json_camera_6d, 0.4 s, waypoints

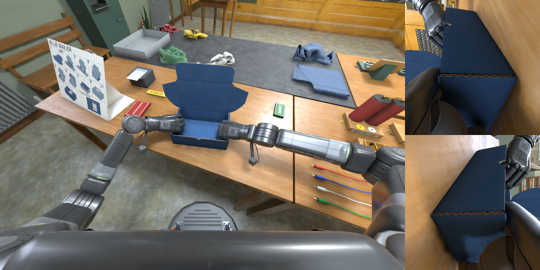R 102 -12 651, -4 -8 100, -99 -11 -5, 6, tips 14 21 124, 20 42 123, 4 43 124, -13 47 122, -28 49 109. L -110 -44 665, 26 -13 96, -97 -7 25, 6, tips 13 -23 124, 21 -43 123, 5 -44 124, -12 -46 121, -27 -50 109. Base. Head 0 53. Camera 548, 0 -57 -82
{"right": {"position": [0.102, -0.012, 0.651], "rotation": [-0.109, 0.991, 0.079, -0.993, -0.105, -0.048], "gripper": 0.006, "thumb": [0.014, 0.021, 0.124], "index": [0.020, 0.042, 0.123], "middle": [0.004, 0.043, 0.124], "ring": [-0.013, 0.047, 0.122], "little": [-0.028, 0.049, 0.109]}, "left": {"position": [-0.110, -0.044, 0.665], "rotation": [-0.033, 0.988, 0.148, -0.966, -0.070, 0.248], "gripper": 0.006, "thumb": [0.013, -0.023, 0.124], "index": [0.021, -0.043, 0.123], "middle": [0.005, -0.044, 0.124], "ring": [-0.012, -0.046, 0.121], "little": [-0.027, -0.050, 0.109]}, "base": [0.000, 0.000, 0.000], "head": [0.002, 0.919]}

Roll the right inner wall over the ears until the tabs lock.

{"right": {"position": [0.102, -0.004, 0.661], "rotation": [-0.107, 0.990, 0.094, -0.993, -0.102, -0.056], "gripper": 0.000, "thumb": [0.015, 0.031, 0.121], "index": [0.020, 0.039, 0.121], "middle": [0.004, 0.043, 0.124], "ring": [-0.013, 0.048, 0.122], "little": [-0.028, 0.050, 0.109]}, "left": {"position": [-0.108, -0.042, 0.667], "rotation": [-0.031, 0.987, 0.160, -0.964, -0.072, 0.256], "gripper": 0.000, "thumb": [0.016, -0.032, 0.122], "index": [0.020, -0.039, 0.121], "middle": [0.005, -0.042, 0.123], "ring": [-0.012, -0.046, 0.121], "little": [-0.027, -0.050, 0.109]}, "base": [0.000, 0.000, 0.000], "head": [0.004, 0.917]}
